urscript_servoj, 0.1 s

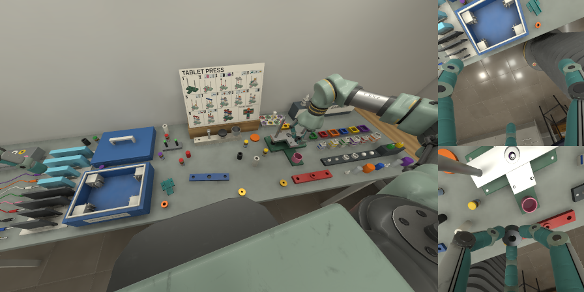R joints 79 80 -87 100 -124 100 -38, 403 -509 187, 0 0 -100, -89 -46 0, 23, tips 0 -18 146, 18 11 146, -16 10 146. L joints 131 67 -96 122 -111 138 -83, 328 327 452, 0 0 -100, 0 -100 0, 142, tips 0 82 147, 71 -41 147, -71 -41 147. Torso joints 472. Base. Camera 96 -28 682, 59 -19 -78, -31 -95 0
servoj([1.3858, 1.3982, -1.5183, 1.7444, -2.1658, 1.7447, -0.6683]) # right
rq_move(214) # right
set_thumb([0.000, -0.018, 0.146]) # right
set_index([0.018, 0.011, 0.146]) # right
set_middle([-0.016, 0.010, 0.146]) # right
servoj([2.2942, 1.1648, -1.6794, 2.1297, -1.9344, 2.4067, -1.4473]) # left
rq_move(0) # left
set_thumb([0.000, 0.082, 0.147]) # left
set_index([0.071, -0.041, 0.147]) # left
set_middle([-0.071, -0.041, 0.147]) # left
set_torso([0.472])
set_base([0.000, 0.000, 0.0000])

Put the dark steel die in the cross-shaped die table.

servoj([1.3853, 1.3982, -1.5190, 1.7395, -2.1658, 1.7442, -0.6731]) # right
rq_move(240) # right
set_thumb([0.000, -0.009, 0.142]) # right
set_index([0.004, 0.004, 0.140]) # right
set_middle([-0.003, 0.002, 0.139]) # right
servoj([2.2942, 1.1646, -1.6771, 2.1313, -1.9325, 2.4056, -1.4435]) # left
set_base([0.000, 0.000, 0.0017])
